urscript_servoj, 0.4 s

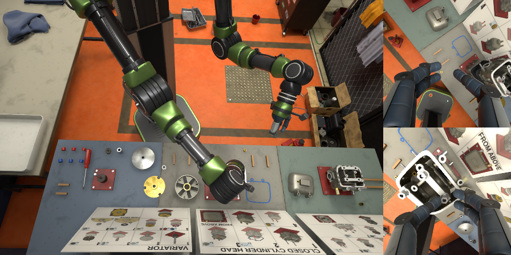R joints -11 47 44 39 -101 80, 682 -36 253, -1 0 -100, 43 -90 0, 21, tips 0 -18 145, 12 19 147, -12 19 147. L joints 9 14 105 42 -89 104, 625 229 313, 37 1 -93, 32 -94 12, 21, tips 0 20 146, 12 -18 146, -12 -18 146. Torso joints 791. Base. Camera 740 -253 1080, -34 23 -91, 48 88 4
servoj([-0.1894, 0.8253, 0.7675, 0.6851, -1.7562, 1.3940]) # right
rq_move(213) # right
set_thumb([0.000, -0.018, 0.145]) # right
set_index([0.012, 0.019, 0.147]) # right
set_middle([-0.012, 0.019, 0.147]) # right
servoj([0.1649, 0.2452, 1.8360, 0.7359, -1.5466, 1.8116]) # left
rq_move(213) # left
set_thumb([0.000, 0.020, 0.146]) # left
set_index([0.012, -0.018, 0.146]) # left
set_middle([-0.012, -0.018, 0.146]) # left
set_torso([0.791])
set_base([0.000, 0.000, 0.0000])

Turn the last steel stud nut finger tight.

servoj([-0.1938, 0.8200, 0.7816, 0.6868, -1.7524, 1.4039]) # right
rq_move(217) # right
set_thumb([0.000, -0.018, 0.144]) # right
set_index([0.012, 0.020, 0.147]) # right
servoj([0.1663, 0.2404, 1.8454, 0.7376, -1.5489, 1.8127]) # left
set_thumb([0.000, 0.019, 0.145]) # left
set_middle([-0.012, -0.018, 0.147]) # left
set_base([0.000, 0.000, 0.0001])
